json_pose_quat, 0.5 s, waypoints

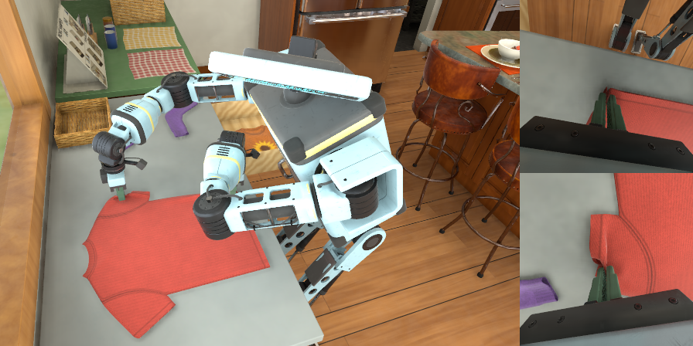R 591 -228 814, 0 -1 -100, -1 100 -1, 4. L 235 -147 814, -1 0 -100, 1 100 0, 5. Base. Camera 511 782 1741, -28 -70 -65, -94 33 5
{"right": {"position": [0.591, -0.228, 0.814], "rotation": [0.001, -0.004, 1.000, -0.005], "gripper": 0.004}, "left": {"position": [0.235, -0.147, 0.814], "rotation": [0.004, -0.007, -1.000, 0.002], "gripper": 0.005}, "base": [0.000, 0.000, 0.000]}

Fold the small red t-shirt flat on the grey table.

{"right": {"position": [0.591, -0.224, 0.821], "rotation": [-0.002, 0.000, 1.000, -0.008], "gripper": 0.001}, "left": {"position": [0.236, -0.144, 0.814], "rotation": [0.002, 0.000, -1.000, 0.001], "gripper": 0.007}}
